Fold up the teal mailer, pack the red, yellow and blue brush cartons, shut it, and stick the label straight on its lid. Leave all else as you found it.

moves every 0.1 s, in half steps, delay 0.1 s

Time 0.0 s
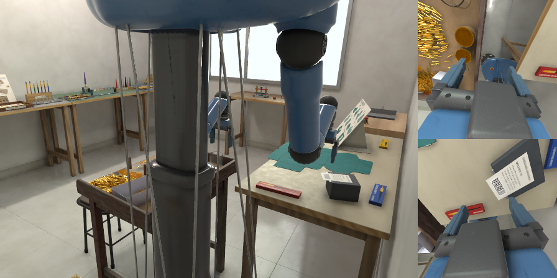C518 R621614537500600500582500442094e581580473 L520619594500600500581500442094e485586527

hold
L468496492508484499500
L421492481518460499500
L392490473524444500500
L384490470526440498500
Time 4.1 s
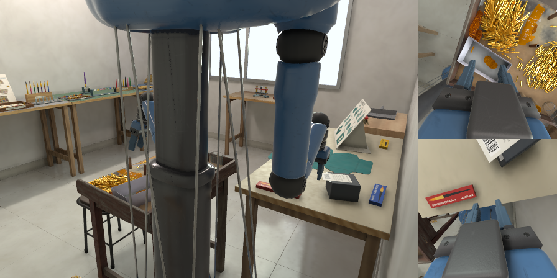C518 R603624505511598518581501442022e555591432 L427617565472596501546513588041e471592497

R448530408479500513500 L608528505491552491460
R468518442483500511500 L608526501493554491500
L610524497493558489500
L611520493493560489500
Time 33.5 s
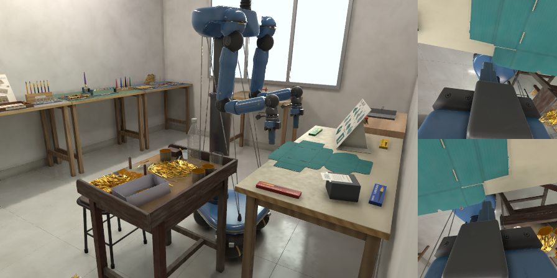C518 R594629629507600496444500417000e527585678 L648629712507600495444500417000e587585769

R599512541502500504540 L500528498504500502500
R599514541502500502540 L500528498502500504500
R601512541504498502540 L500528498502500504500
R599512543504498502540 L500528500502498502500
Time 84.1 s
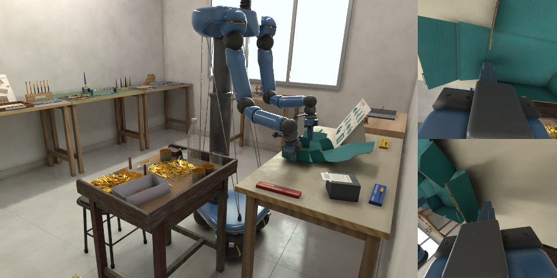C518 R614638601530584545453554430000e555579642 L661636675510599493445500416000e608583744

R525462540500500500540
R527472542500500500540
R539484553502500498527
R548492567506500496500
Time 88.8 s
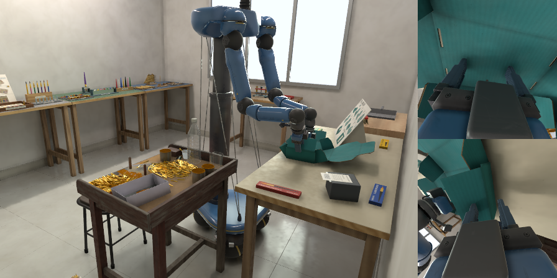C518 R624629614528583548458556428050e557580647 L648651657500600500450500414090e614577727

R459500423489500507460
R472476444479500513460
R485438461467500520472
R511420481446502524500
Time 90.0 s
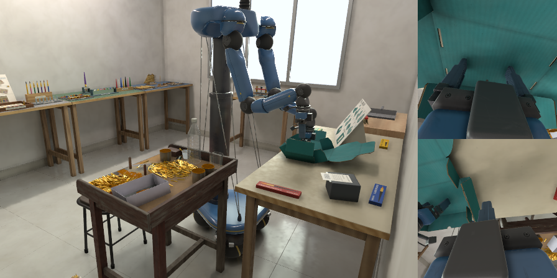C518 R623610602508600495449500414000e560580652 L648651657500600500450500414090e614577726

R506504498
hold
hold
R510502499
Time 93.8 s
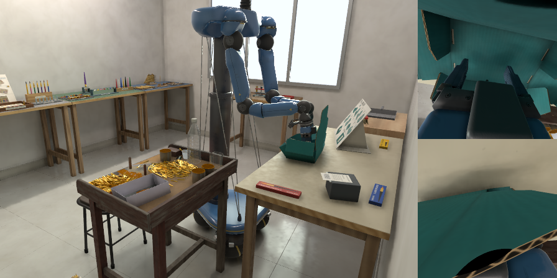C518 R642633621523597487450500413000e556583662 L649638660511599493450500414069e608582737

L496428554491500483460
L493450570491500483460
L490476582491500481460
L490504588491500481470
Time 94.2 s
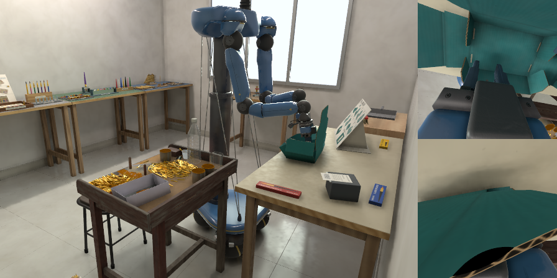C518 R642633621523597487450500413000e556583662 L647624673523596486450500414023e599585755

L495522580493500483500
L517526539498500494500
L541520493502500504500
L548518471507500511500
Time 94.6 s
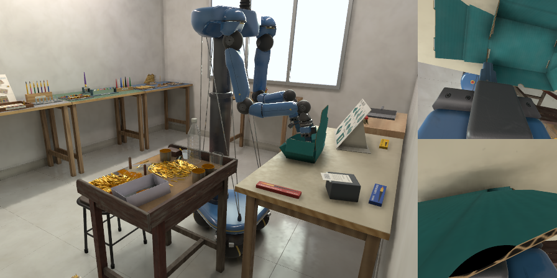C518 R642633621523596487450500414000e556583662 L649628686531593482449500414000e595585764

L544518471509500515500
L538522477511500517500
L533524482511500517500
L521516489507500511500
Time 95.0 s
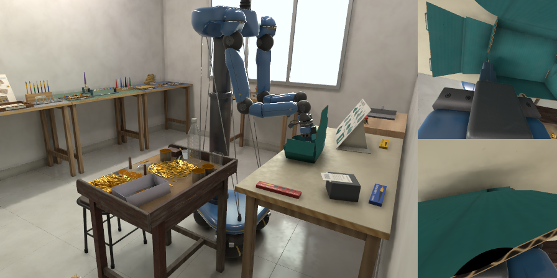C518 R642633621523597487450500413000e556583662 L658632680520597489449500414000e603585751

L508506497502500504500
hold
hold
hold
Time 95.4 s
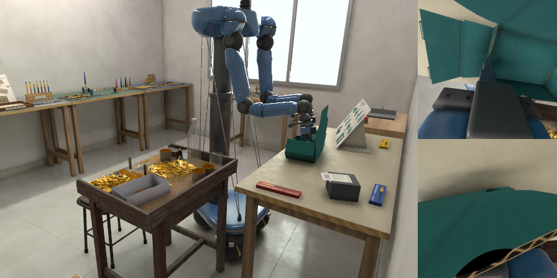C518 R642633621523597487450500414000e556583662 L660633679516598490449500414000e604584750

L511516493504498506500
L519528489507498513500
L515530493
L504526498
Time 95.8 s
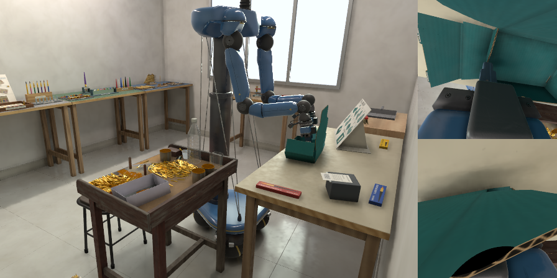C518 R642633621523597487450500414000e556583662 L662636678512599493450500413000e608583745

L498520502502500502500
hold
hold
hold
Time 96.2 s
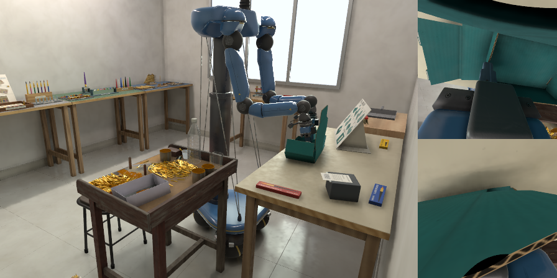C518 R642634621523596487450500414000e556583662 L662636678511599494450500413000e608583745

R488468497
R476424496502500502500
R463404487510498501500
R448416474520498499520
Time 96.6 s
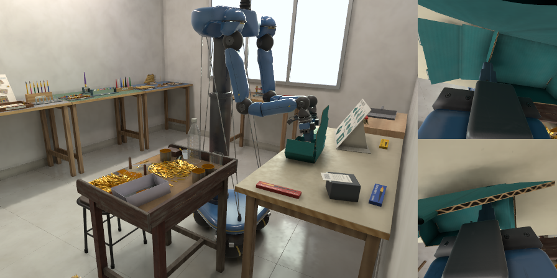C518 R638623621522597489450501413000e555583662 L662636678511599494450500413000e608583745

R437448450534496496500
R435484431544494497500
R440526432546494497500
R456558447546494497500
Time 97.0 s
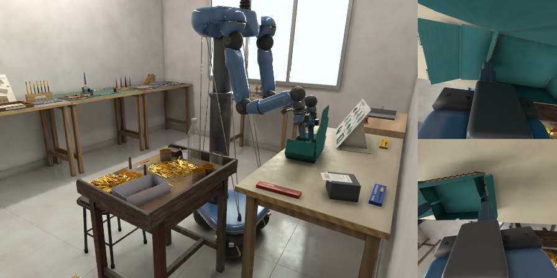C518 R624614610525596515454526415010e555581652 L662636678511599494450500413000e608583745

R476580472544496497500
R496590496540496497500
R504564504526498498500
R502524502510500499500
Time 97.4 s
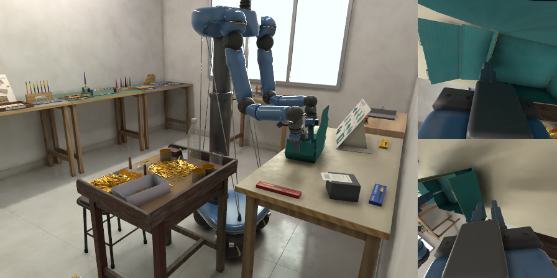C518 R620631605527585546458553427020e557578642 L662636678511599494450500413000e608583745

hold
hold
hold
hold
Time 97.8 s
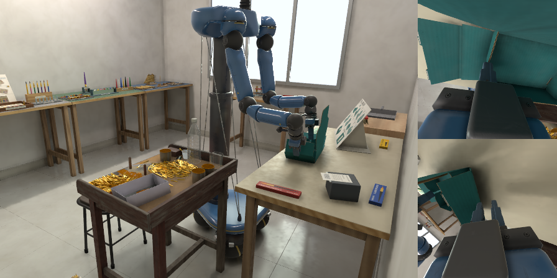C518 R620632605527584547458555428020e557578642 L662636678511599494450500413000e608583745

hold
hold
R500500500
hold
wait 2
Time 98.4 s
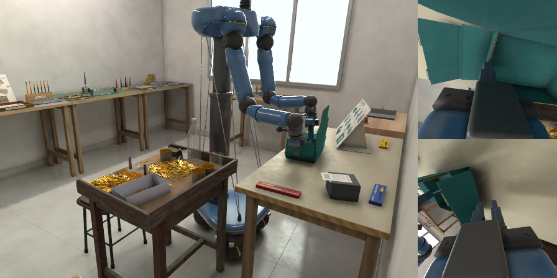C518 R619632606527584547458555428020e557578642 L662636678511599494450500413000e608583745

R511496515500500500530
R522490536
R534490556504500498500
R543494571506500498500
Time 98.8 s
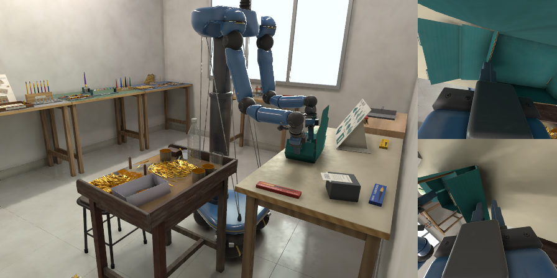C518 R624630613528583548458556428020e557579646 L662636678511599494450500413000e608583745

R545504573504500498500
R540516567
R531524550496500496500
R522530532484500495500
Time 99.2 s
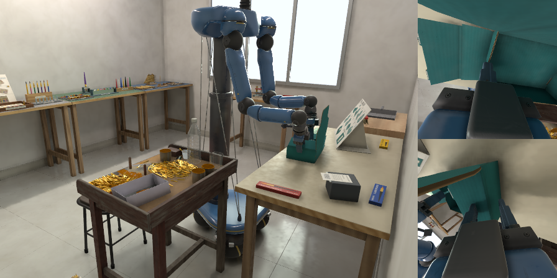C518 R632633627530582548459557428050e556581653 L662636678511599494450500413000e608583745

R515532517454504499500
R512530507428508501496
R510528499422512497500
R509528493429516489488
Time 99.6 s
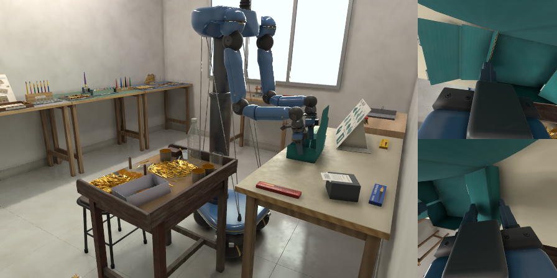C518 R634639629532595506455521413050e547585665 L662636678511599494450500413000e608583745

R505528488445514480500
R501526486460508475478
R501522488476504476500
R499522492487502483490
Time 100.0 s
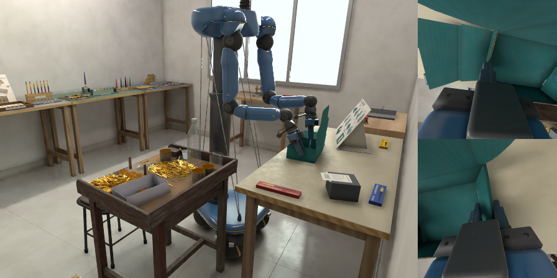C518 R635643627547585474450501413029e534585672 L662636677511599493450500413000e608583745

R497520490495502492479
R495516490
R497512492
R497512492
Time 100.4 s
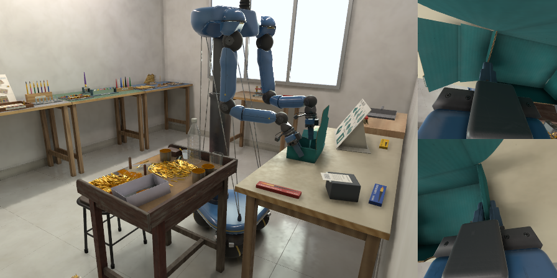C518 R634644626551582472450501413014e532585673 L662636678511599493450500413000e608583745

hold
hold
R498512494
hold
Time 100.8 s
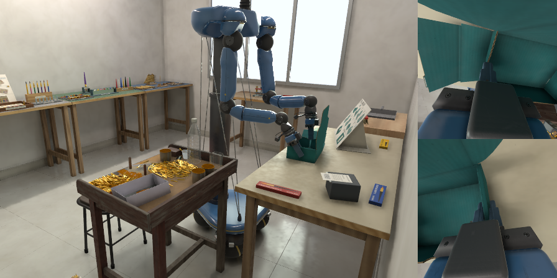C518 R634644626550582471450501414013e532585673 L662636678511599493450500413000e608583745

R498512494
hold
hold
hold
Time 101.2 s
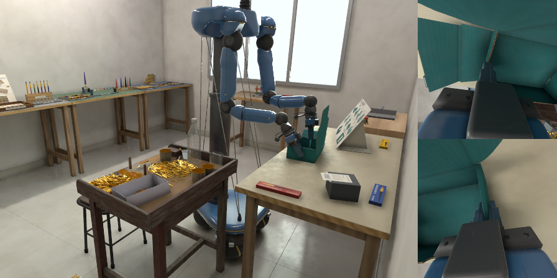C518 R634644625550582471450501414013e532585673 L662636678511599493450500413000e608583745

R498514494500500502508
R498514496
R498518494
R498522494
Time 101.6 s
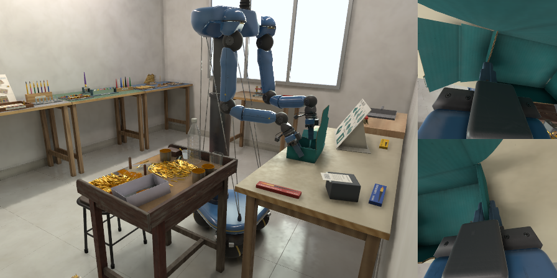C518 R634644625550582471450500413014e532585673 L662636678511599493450500413000e608583745

R496526494
R496530494502500504508
R496532494
R498532494
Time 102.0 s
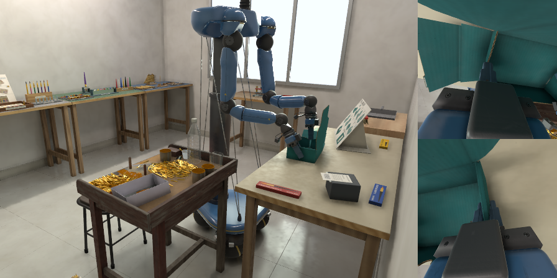C518 R634646625550582471450500413014e532585673 L662636678511599493450500413000e608583745

R498534494
R498538494
R498540494
R498540494
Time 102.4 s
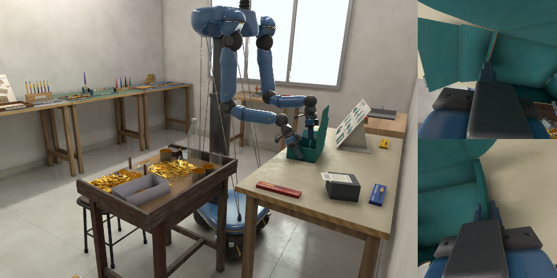C518 R634647625548583472450500414014e533585672 L662636678512599493450500413000e608583745

hold
hold
hold
R502528496498500496510 L505476512
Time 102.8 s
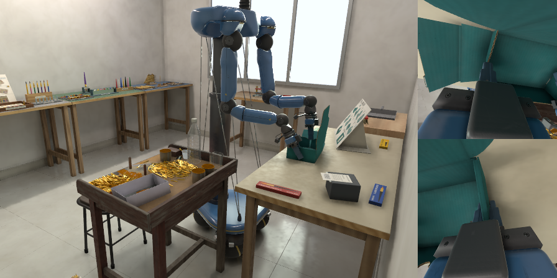C518 R633647626548583472449500414014e534585672 L662636678512599493450500413000e608583745

R502520496 L514436529502500502500
L533428550494500506500
R502520496 L543450577487500513500
L552472590481502521500
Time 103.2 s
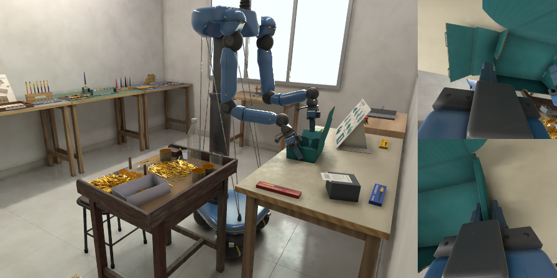C518 R634647626548583472450500414024e533585672 L668624689506599489450493414000e608584749

R502520496496500496491 L556492590474504524500
L549522577472504526500
L536552557472502526500
L517580521472502526500
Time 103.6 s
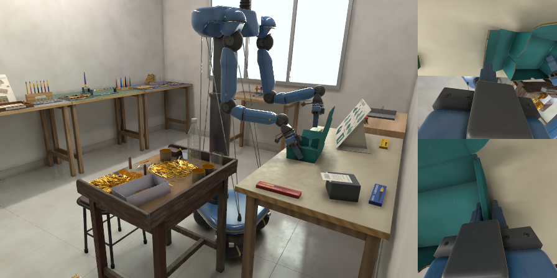C518 R634647626549583472450500413024e533585673 L678627706486594468452465419000e613584754

R500522496498502498500 L499590490474502526500
L490558475481502519500
L486512471487500509520
L482476465
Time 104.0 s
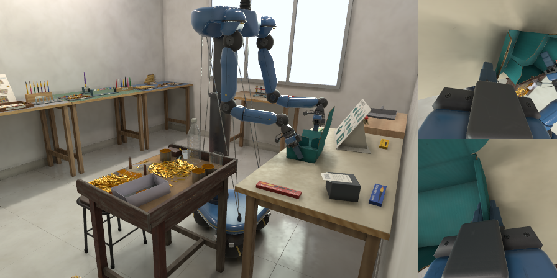C518 R634647626548583472450500413015e533585673 L676639703473584454457446427000e616583754

L479460460498500500540
L479464458500500500540
L477476454500500502540
L470486440496500504527
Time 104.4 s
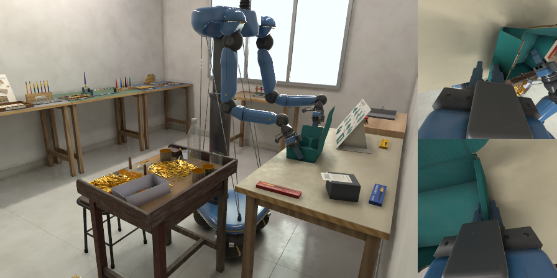C518 R634647626548583472450500413015e533585673 L671631694473584453457446427038e614583753

L461494425494500504500
L459506423
L463518431
L473526448500500494500
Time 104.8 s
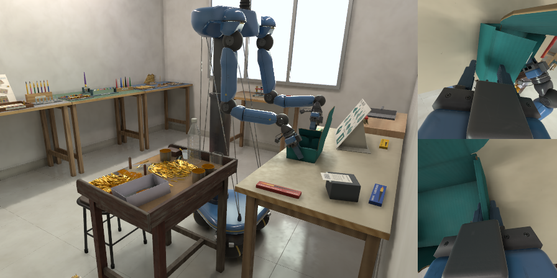C518 R634647626548583472450500413015e533585673 L662632679472582451458443429050e612584751

L484532465503500484500
L492534477521496461500
L499532486538492438496
L507530492537486430500
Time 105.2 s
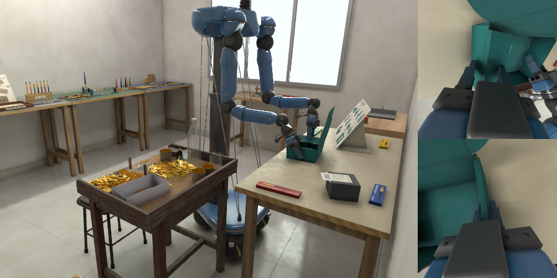C518 R634647626548583472450500413015e533585673 L659638673498593463448468421050e605585752

L512530497525484434488
L514530501512486443500
L512530499499492454489
L512528503492496467500
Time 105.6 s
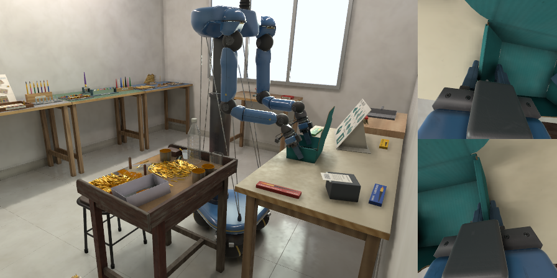C518 R634647626548583472450500413015e533585673 L662643674542587475449500414030e598585758

R502520496 L506524500489498481490
L506520504494500494478
L504518504
L502514500
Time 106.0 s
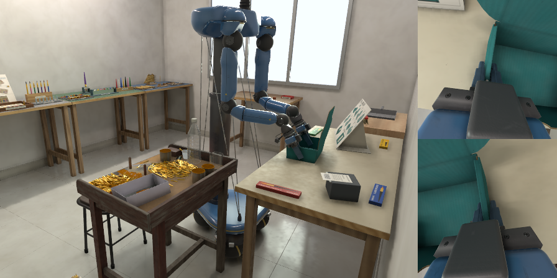C518 R634647626548583472450500413015e533585673 L663644676550581470449499414014e596585762

L502514502
hold
hold
L502514500
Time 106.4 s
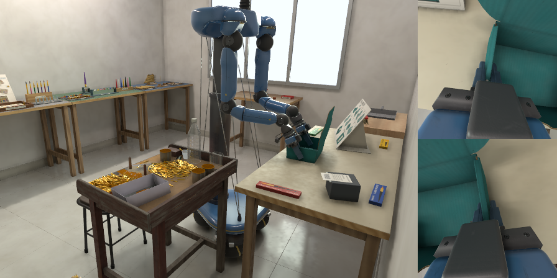C518 R634647626548583472450500413015e533585672 L663644676550581470450499414013e596585762

hold
hold
hold
L502514502502500502508
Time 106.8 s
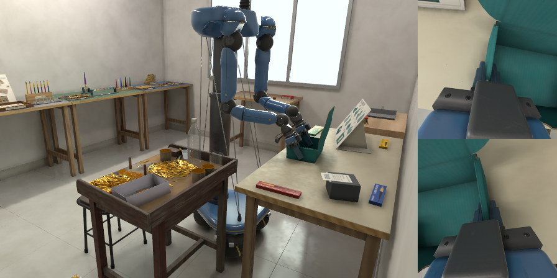C518 R634647626548583472450500413015e533585672 L663644676550581470450500414012e596585762

L504516504
L504518504
L504522504
L504528504
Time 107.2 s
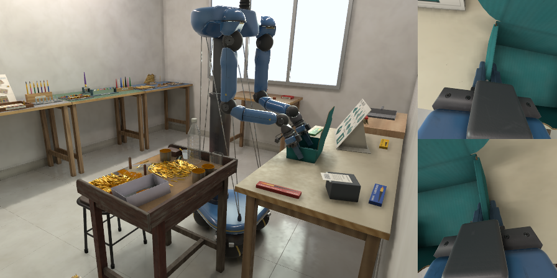C518 R634647626548583472450500413015e533585672 L663644676550581470449500414014e596585762

L504532506502500502508
L504532506
L504534506
L506536504
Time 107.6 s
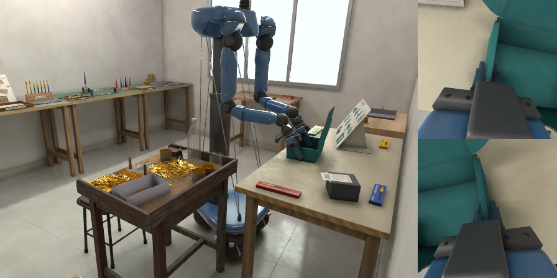C518 R634647626548583472450500413015e533585672 L663646676550582471450500414014e596585761

L506538504
L506538504
L506540504
hold
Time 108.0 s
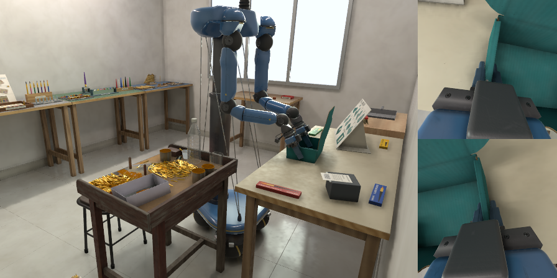C518 R634647626548583472450500413015e534585672 L663647676549583472450500414014e596585761

hold
hold
R502520496498500498511 L508536505498500496512
R502516496 L508524503
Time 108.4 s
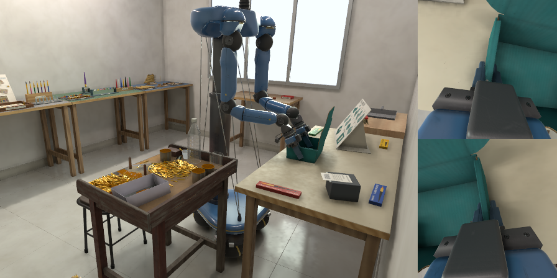C518 R634647626548583472450500413015e534585672 L663647676548583472450500414014e596585761

R502512496 L506512502
R502504496 L506502500
R502496498 L504496498
R502496498 L504496498
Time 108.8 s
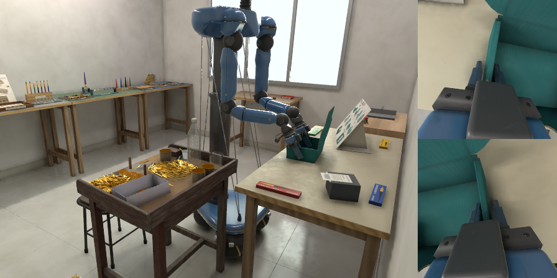C518 R634646626548583472450500413026e532586673 L663646676549583472450500414026e596586762

hold
R500500498
hold
hold
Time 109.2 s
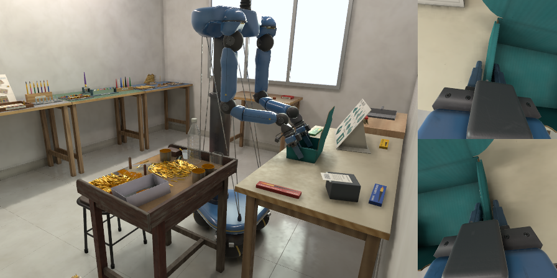C518 R634646626549582472450500413026e532585673 L663646676550582471450500414026e596585762

R500502498
R500502498500500500482 L502502502500500500482
R500500498 L500500500
R500498500 L500498500
hold
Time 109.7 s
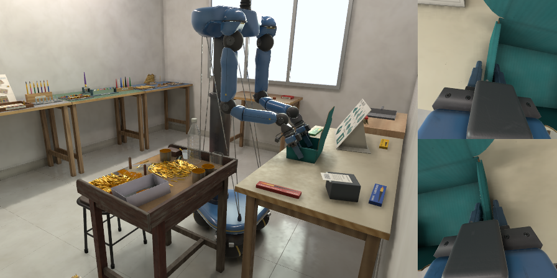C518 R634645625549582472450500413016e532585673 L663646676550582471450500414023e596585762

hold
hold
hold
R502500500500500498495 L500500500500500500495
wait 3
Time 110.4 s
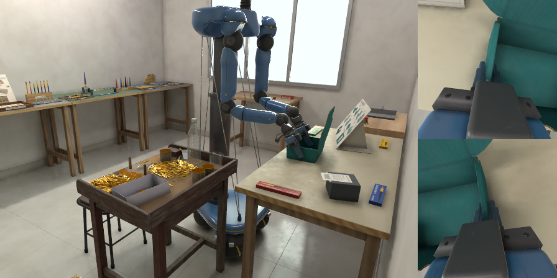C518 R634646625549582472450500413013e532585673 L663645676550582471450500413013e596585762

hold
R500498502
R498496502 L498500500
L496500500
hold
R500498502
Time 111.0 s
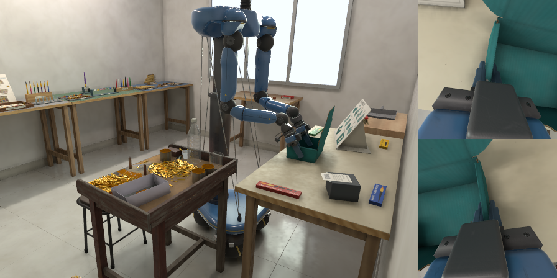C518 R634645625549582471450500413013e532585673 L663645676550582471450500414013e596585762

hold
R500502502500500500505
R500512502
R500520502
R500522502
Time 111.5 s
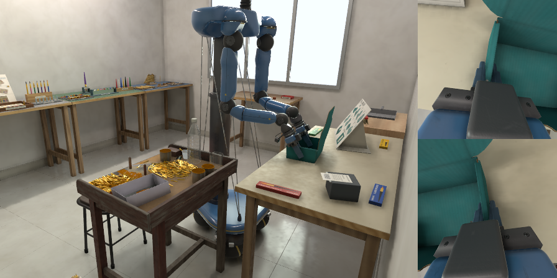C518 R634646625549582471450500413013e532585673 L663646676550582471450500413013e596585762

hold
R498522500500502500500
hold
hold
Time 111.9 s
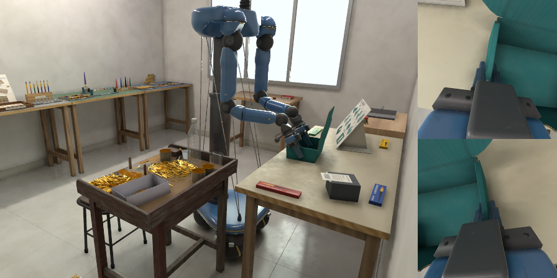C518 R634646626550582471450500413013e532585673 L663646677550582471450500413013e596585762

hold
L504500498500502500508
L504502502
L506506502
L504510504
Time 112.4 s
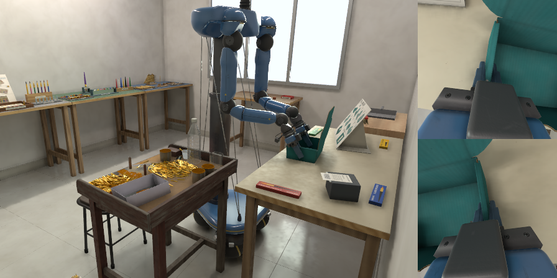C518 R634646626550582471450500413013e532585673 L663646676550582471450500414013e596585762

L504514504
L504520504
L504526504
L504532504502500500508
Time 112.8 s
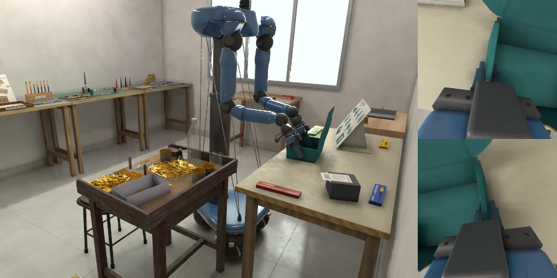C518 R634646626550582471450500413013e533585673 L663646676550582471450500414014e596585762

L504534504
L506536504
L506538504
L506538504
